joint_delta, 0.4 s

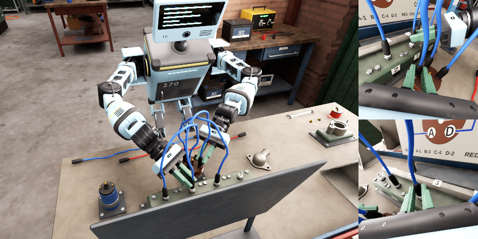R joints 128 29 -98 53 -55 29 -31, 821 -181 121, 70 54 -46, 61 -79 -1, 15. L joints 126 8 -96 62 -88 25 4, 729 -105 107, 54 -69 -47, -79 -61 -1, 15. Torso joints 320. Camera 1239 -351 717, -76 24 -61, 30 96 0

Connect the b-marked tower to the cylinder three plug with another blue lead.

R483494506488502500486485 L484494499489504498486485
